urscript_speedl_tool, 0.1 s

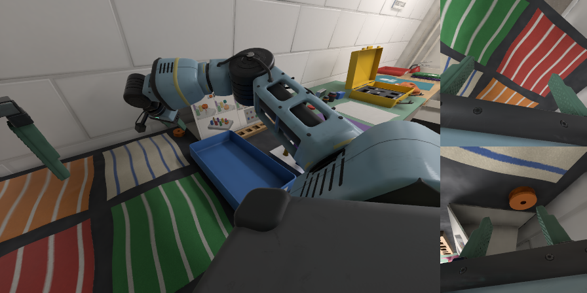R -182 305 543, 22 82 53, -93 0 38, 66. L -231 132 80, 0 100 0, -58 0 -81, 110. Base. Head -54 37. Camera 371, 0 60 80, 100 0 0

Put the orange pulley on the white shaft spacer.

speedl(in_tool([0.000, 0.016, 0.024, 0.00, 0.00, 0.00]), a=5) # right
rq_move(103) # right
speedl(in_tool([0.000, 0.000, 0.000, 0.00, 0.00, 0.00]), a=5) # left
rq_move(0) # left
set_base([0.000, 0.000, 0.00])
set_head([0.00, 0.00])
